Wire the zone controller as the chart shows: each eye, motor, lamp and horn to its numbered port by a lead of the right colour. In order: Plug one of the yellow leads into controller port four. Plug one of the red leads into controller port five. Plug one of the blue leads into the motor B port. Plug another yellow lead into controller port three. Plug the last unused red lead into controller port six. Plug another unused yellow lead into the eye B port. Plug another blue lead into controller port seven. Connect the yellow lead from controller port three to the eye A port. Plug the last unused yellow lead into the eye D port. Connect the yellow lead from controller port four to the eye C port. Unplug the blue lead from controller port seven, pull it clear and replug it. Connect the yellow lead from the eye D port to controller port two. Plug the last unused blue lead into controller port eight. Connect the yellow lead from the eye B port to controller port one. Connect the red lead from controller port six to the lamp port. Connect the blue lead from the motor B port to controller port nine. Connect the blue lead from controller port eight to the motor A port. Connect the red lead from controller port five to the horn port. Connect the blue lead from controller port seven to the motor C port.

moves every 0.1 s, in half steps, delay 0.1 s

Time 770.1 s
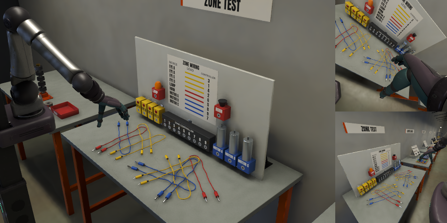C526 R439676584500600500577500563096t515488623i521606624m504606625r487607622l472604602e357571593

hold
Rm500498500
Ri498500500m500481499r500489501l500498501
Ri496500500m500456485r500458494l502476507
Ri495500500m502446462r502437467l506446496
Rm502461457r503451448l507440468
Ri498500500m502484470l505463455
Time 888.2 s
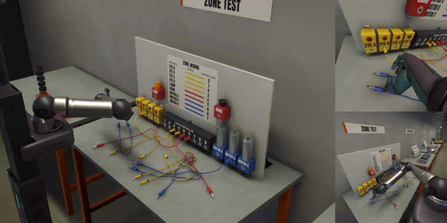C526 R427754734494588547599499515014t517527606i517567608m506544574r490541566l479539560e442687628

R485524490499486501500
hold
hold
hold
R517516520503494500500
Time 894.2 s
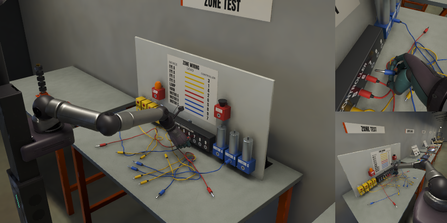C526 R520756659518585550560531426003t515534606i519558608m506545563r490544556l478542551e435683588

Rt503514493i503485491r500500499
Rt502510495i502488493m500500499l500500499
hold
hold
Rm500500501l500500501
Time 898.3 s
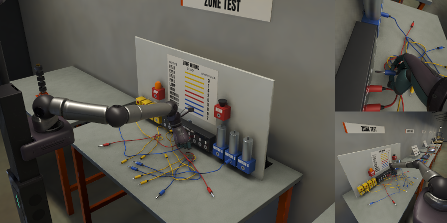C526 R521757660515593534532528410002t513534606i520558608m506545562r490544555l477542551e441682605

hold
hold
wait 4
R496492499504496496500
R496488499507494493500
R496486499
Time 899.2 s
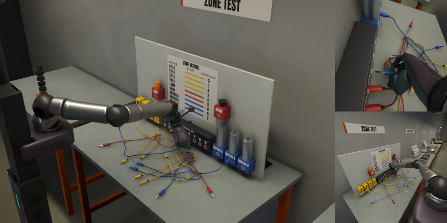C526 R521757660516592535532529410002t513534606i520558608m506545562r490544555l477542551e440681604

hold
R497494500501498499500
hold
hold
hold
R499498501
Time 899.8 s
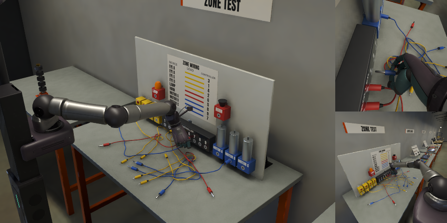C526 R521756660517591537535530411002t513534606i520558608m506545562r490544555l477542551e440681602

R500500506501498499500
R503500508503498497500
R505500510
R506500508
R506498508
R506498505
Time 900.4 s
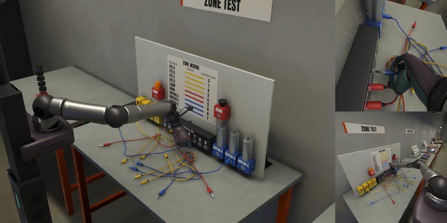C526 R522756661518591539536530412002t513534606i520558608m506545562r490544555l477542551e440681603

R506498505
R506500508t504511494i502486491m500500501l501500500
R508502509t504513493i502484490
R497496500t505516492i503482488
R496494502
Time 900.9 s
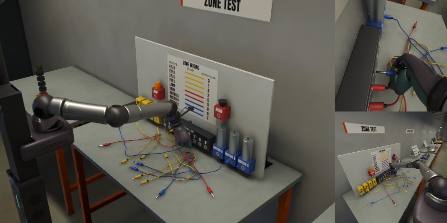C526 R523757661518591538536530412002t511535606i519558608m506545563r490544555l478542551e441682604

Rt506515492
hold
hold
hold
R493496499t506518490i503481487
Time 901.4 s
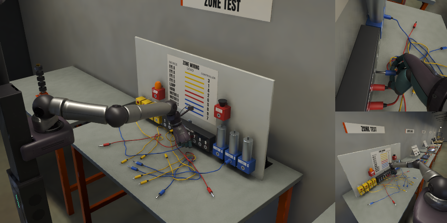C526 R523756661518591538536530412002t512535606i519558608m506545563r490544555l478542551e441681604

R488496495t507520488i504479485
R487496494499502501500t507521487i504478484
R490496494495504503500t505517490i503481488m500500499
R493494496t505513493i503485491m500500498r499500499l500501499
Rt504509496i502489494
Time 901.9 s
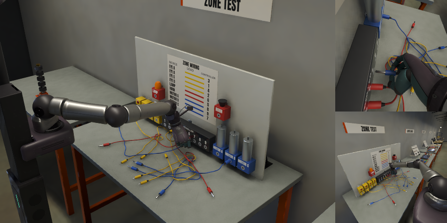C526 R521756661517591537534529411002t513534606i519557608m506545562r490544555l478542550e440680604

R497496500499502501500t504509495m500501500
R497498500m500500501r500500501l501500501
hold
hold
R499500499501498499500
R500500500503496497500
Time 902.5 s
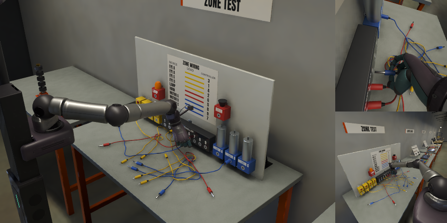C526 R521756661517592536534529410002t514534606i522557608m506545562r490544556l478542551e441680604

R503500500504496496500
R503498503
R504498504
R506498505
R507498507
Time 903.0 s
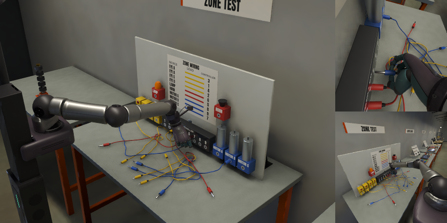C526 R522756661518591538536530412002t514534606i522557608m506545562r490544556l478542551e440681604

R506498508
R508498509t504512494i499487492
R497498500t505515492i499484490
Ri501483489
Rt507515491i503482488
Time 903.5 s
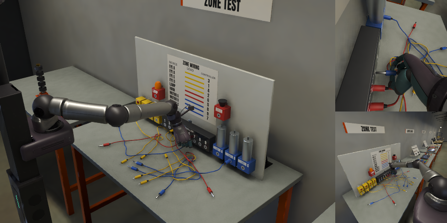C526 R523756661518591538536530412002t512535606i520558608m506545562r490544556l478542551e440681604

Rt507516491
hold
hold
Rt505514493i503484490
R496498499t504510495i502488493
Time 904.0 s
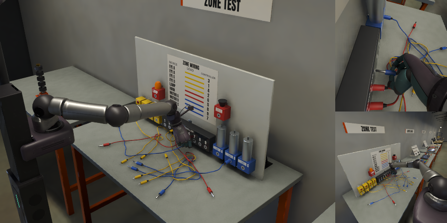C526 R523756661518591538536530412002t514534606i519558608m506545562r490544556l478542551e440681604

R491498495t504509495
R488500489497500503500
R490504491494502513500t502510495
R493506493490504520500
hold
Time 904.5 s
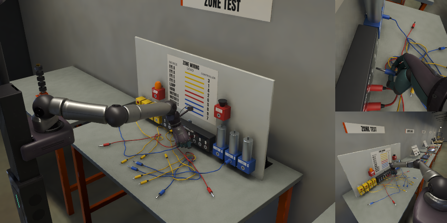C526 R522756660515592536534530411003t516534606i518558608m506545562r490544556l478542551e441681605

hold
hold
hold
hold
R496498502503492497500
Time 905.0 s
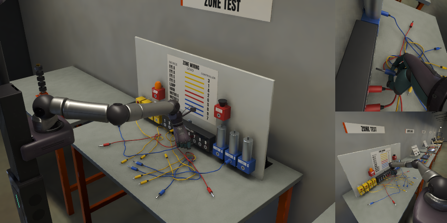C526 R521757659510594533531529410003t515534606i518558608m506545562r490544556l478542551e441681608

R496496502505482494500
R494494500508476491500
R494494500509476490500
R493496502508482491500t500510495
hold
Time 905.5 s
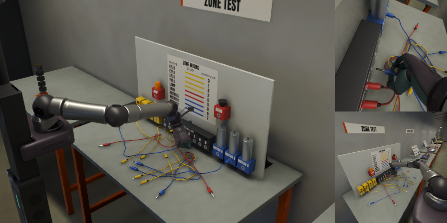C526 R521757660510592539544531416003t515534606i518558608m506545562r490544556l478542551e440680601

hold
hold
hold
R500498500
R504500501503498497500
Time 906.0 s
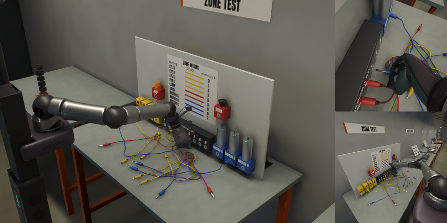C526 R520757660510591540547531417003t514534606i518558608m506545562r490544556l478542551e439680600

R507500504503496497500
R507500504
R506498505
R505498507
R505498507
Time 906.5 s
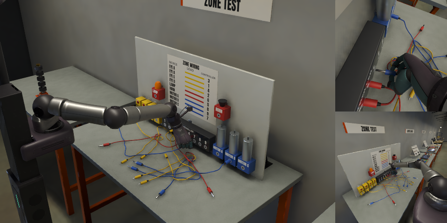C526 R522757661510590542548532419003t514534606i518558608m506545562r490544556l478542551e440681600

R506498505
R506500505
R507500507t503511494i503486491
R508502509t503513493i503484490
R496496502t505516491i504482488
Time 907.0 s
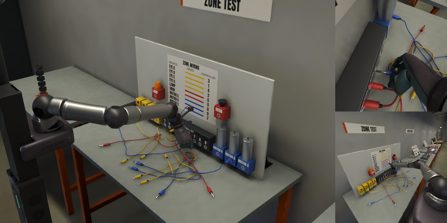C526 R524757661511590541548532418002t511535605i519558608m506545562r490544556l478542551e440682602

hold
R493494505
Rt505515492
hold
hold
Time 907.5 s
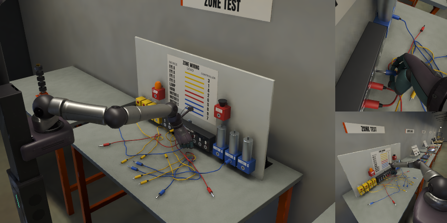C526 R523757661511590542548532418002t512535606i519558608m506545562r490544556l478542551e440681601

R492496500t505517490i504480487
R486496495500502497500t505519489i504478485
R484496494497512497500t506520488i505478484
R487496494494522498500t505517491i503481488
R493496499496522499500t504512493i502485491m500500499r500500499l500500499
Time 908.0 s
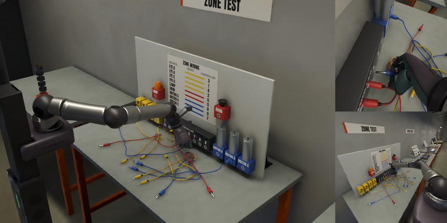C526 R522757661514591540544530416002t512535606i519557608m506545562r490544556l478542551e440680601

Rt504509496i502489494
hold
Rm500500501
Ri498490494l500500501
hold
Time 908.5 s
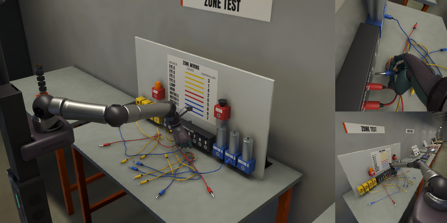C526 R522757661516591538539529413002t512534606i521557608m506545562r490544555l478542550e440680602

R500500500
R503504500497504503500t504509495i503487493r500500501
R504506498496506504500
R506504500496506504500
R504500501
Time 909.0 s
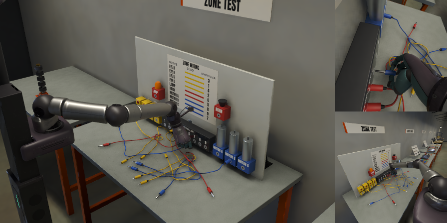C526 R522758660515592536536529411002t514534606i521558608m506545562r490544556l477542551e441681605

R504498504i500489493l501500500
R505498507
R505498507
R506496508
R505496507
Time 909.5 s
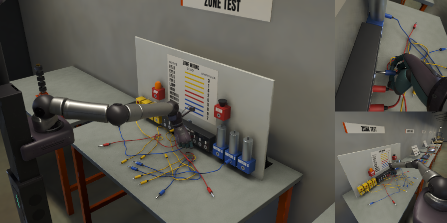C526 R524758662515592536536529411002t513534606i521558608m506545562r490544556l478542551e441681608

R503496508
hold
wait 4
R499496501
R500496503
R503496505
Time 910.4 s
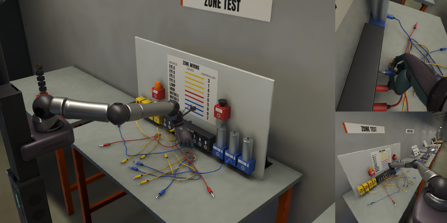C526 R525757663515592536535529411002t513534606i521558608m506545562r490544556l478542551e442681609

R505496510
R508496512t504512494i501486492
R509496516t505514492i501484490
R511498518t505516491i503482488
R512498516t506518490i504480486
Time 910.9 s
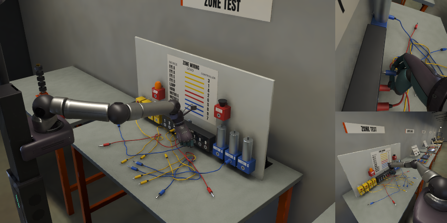C526 R526757664515592535535528411002t512534606i518558608m506545562r490544556l478542551e442682612

R514496518t507520488i505478484
R514496520t507520488
R515496522t508520488
R517496523i505479485
hold
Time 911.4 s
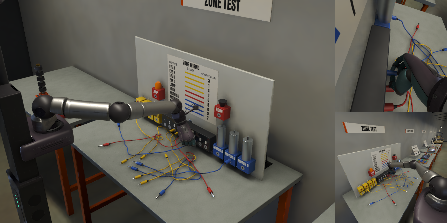C526 R529757666515592536535529411001t511535605i518558608m506545562r490544556l478542551e442683617

hold
hold
hold
R498496506
R490496502t507516492i503483490
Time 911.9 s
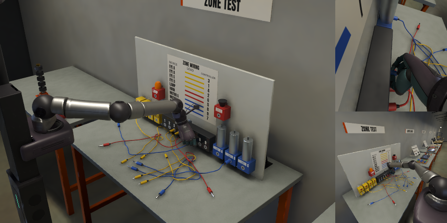C526 R529757667516592536535529411001t511536605i518558608m506545562r490544556l478542551e442683617

R489496501t502506497i501493497
Rt499499500i499500500
R493496502t498496501i499502499
Rt499495501i500503499
Rt500496500
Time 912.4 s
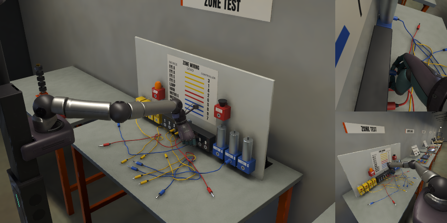C526 R529757667515592536535529411007t510532606i518562608m506545562r490544556l478542551e442682616

hold
Rt500499499
hold
Rt500500499
Ri500499499
R497496500
R496494499t501498500i499502499m500499503r500499502l500499501
R487480491t504497501m500499506r500498506l501498504
R475462480t505497502i499502500r500499504l500499503
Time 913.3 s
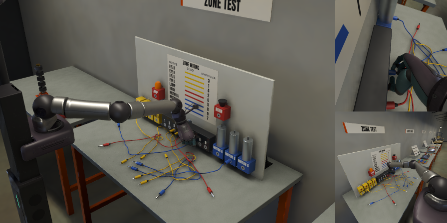C526 R528757667515592536536529411011t511529605i518565607m506545564r490543557l478542552e442681615

R458448466t505500501i500501500m500500506r500497504l501498505
R446442455m500500506r500499504l500500503e485460420
R439448448m500499505r500499505l500500502e479466412
R442456451r500500502l500500502e478472422
R458470466r500500502e484480448
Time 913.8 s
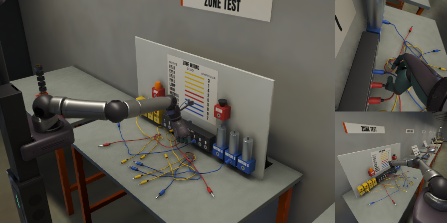C526 R519747659516592536535528411012t517528606i517566607m506543573r490540565l478540557e439674599

Re492486476
hold
Rl501500501
hold
Rl501499501
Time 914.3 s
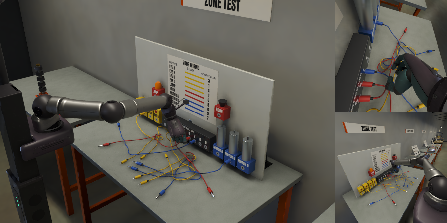C526 R515744656515592536535529411011t517528606i518566607m506543574r490540566l479540559e438672595

Re500486506
Re501456517
Re499428528
Re498416538
Re496414547
Re492414554
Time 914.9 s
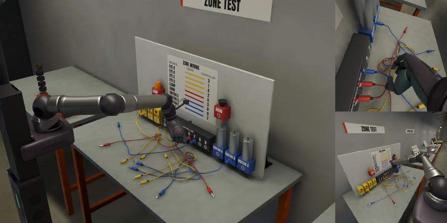C526 R515744656515592536536528411011t517528606i518566607m506543574r490540566l479539560e438659601

Re491420561
Re488428564
Re488436567
Re486442570
R497498500e486450573
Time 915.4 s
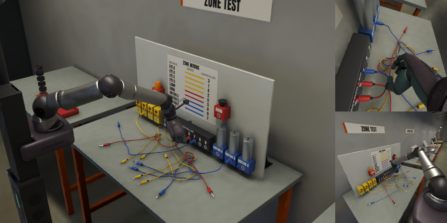C526 R515744656515592536535529411011t517528606i518566607m506543574r490540566l479539560e435644614

Re484458575
Re484464575
R499496499e483470573
Re485478565
hold
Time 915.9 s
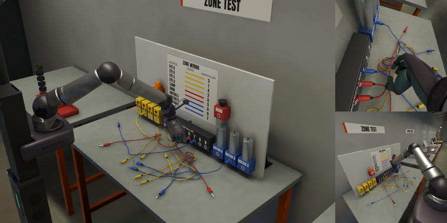C526 R515744656515592536536529411011t517528606i518566607m506543574r490540566l479539560e432636629

hold
hold
hold
R493498499500502500500
R470500503499510499500
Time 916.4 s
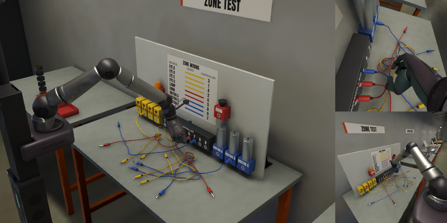C526 R515744656516592536535529411011t517528606i518566607m506543574r490540566l479539560e431635631

R445502507497524497500
R434504511496544496500
R438504509494562495500
R445504510493572493500
R451504510491578495500e491514570
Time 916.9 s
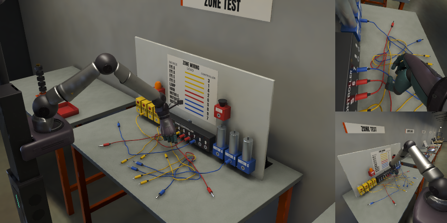C526 R505745657528592526506525403011t517528606i518566607m506543574r490540566l479539560e428632640

R454504510491578495500
R457504510490580496500
R458504511489580498500
R461504511490580499500e516550530
R464506511490578499500e523556513
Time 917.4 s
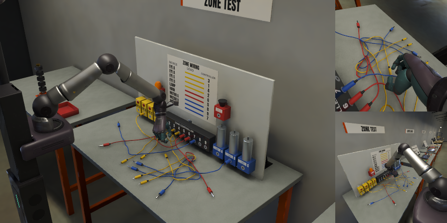C526 R497746658539592499453519414011t517528606i518566607m506543574r490540566l479539560e428638651

R464506511489578501500e532564494
R465506509490578502500e540572482
R466506508489578503500e538576475
R468508506490578505500e534578477
R468508506490578505500e529576483
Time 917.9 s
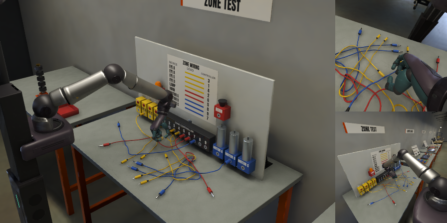C526 R489747660529592472414513451011t517528606i518566607m506543574r490540566l479539560e435652648

R468508506492578506500e527576479
R469508507492578506500e524576473
R469510505493578507500e523574465
R469512505495578509500e520570456
R468514503495578509500e518564444
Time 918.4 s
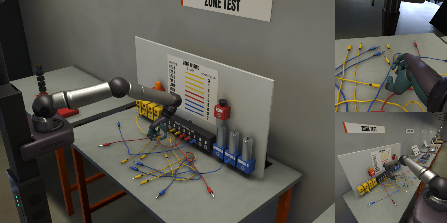C526 R482750661505590457400507505011t517528606i518566607m506543574r490540566l479539560e440666642

R468514503496578510500e516560431
R466516502496578510500e514550424
R467520500499576510500e511542416
R467532500500566508500e508540419
R470540500500550506500
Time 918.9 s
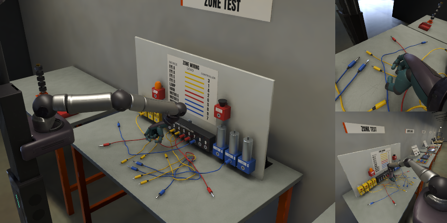C526 R474754661475589461417501556011t517528606i518566607m506543574r490540566l479539560e443676626

R477532501502530504500e500532455
hold
R494504500500506500500
hold
hold
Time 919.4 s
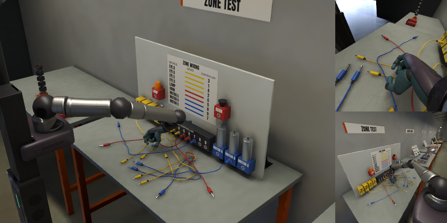C526 R472758662469588465425500566011t517528606i518566607m506543574r490540566l479539560e443679620

R497498500
R495494488500500497500t499489501i498512500
R490486467500500494500t498483510i497521514
R484480448498500482500t498481516i498518517
R480478442495498466500t500485515i500509512
R475484443495498461500t502491508i500504504
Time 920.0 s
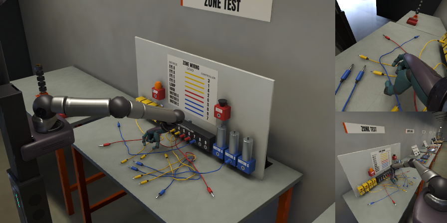C526 R471756656474589464425505566041t515509620i515587623m506543574r490540566l479539560e441671610

R476498449497498465500t500497503
R482506460499498477500t500499501i500502501
hold
R495504490t499499499
hold
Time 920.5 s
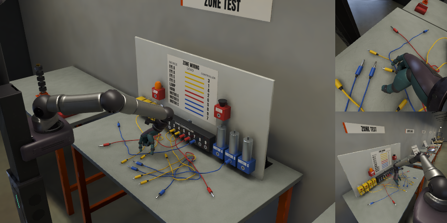C526 R468756648492592462427521565048t516503625i515590626m506543574r490540566l479539560e438661600

Rt499500500
hold
R499500499
hold
R497506500
R497512500
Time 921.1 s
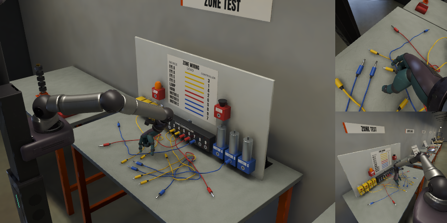C526 R468757647492592462427521565049t515503625i515590626m506543574r490540566l479539560e438662600

R497520500
R499526501
R499530501
R497530500
R504524496
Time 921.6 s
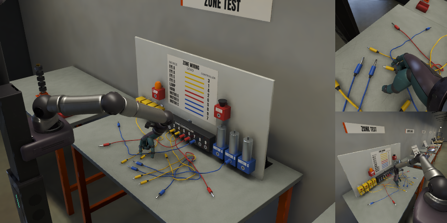C526 R468763648492592462427521565048t515503625i515590626m506543574r490540566l479539560e439665601

R513514488
R524506482
R533506475
R530492478i499495500
R519468485i499494500
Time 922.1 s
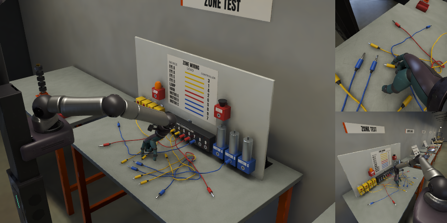C526 R473764645491592462427519565050t515503625i515593625m506543574r490540566l479539560e439668602

R507452498499498501500t501503497i499491493
R501450517500492508500t501509490i501488482
R500466533502486515500t501511483i501490484
R501486547501482520500t500509485i501492490
R502500552500480524500t500509491i501491498
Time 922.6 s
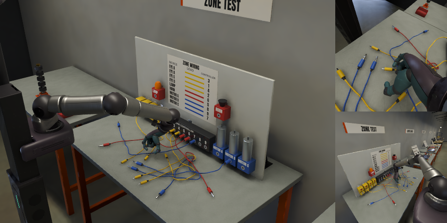C526 R474756648487592462422514561029t516516609i516576608m506543574r490540566l479539560e441668607

R502506555499478526500t501510497i501490500
R500510554500480524500t501510499i500495500
R499510550498482520500t501503501i500499500
R496508537498488514500t500501499i501495498m500500499r500500498l500500499
R497504521499492507500t500499500i500498500m500500501r500500499l500501500
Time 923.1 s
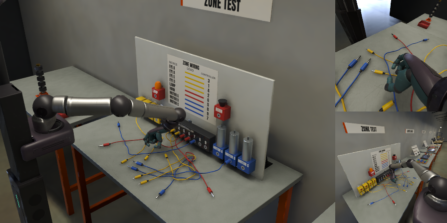C526 R474758659478589460413501549014t517525607i517566607m506543574r490540566l479539560e443680625

Rt500502500
Rt501505499i501496499m500501500l500500499
Rt501512496i502488495m500500497r500500497l500500497
Rt500501500i500501500m499500500r500500501l500499500
R496502496i499506502m500500501l500500501
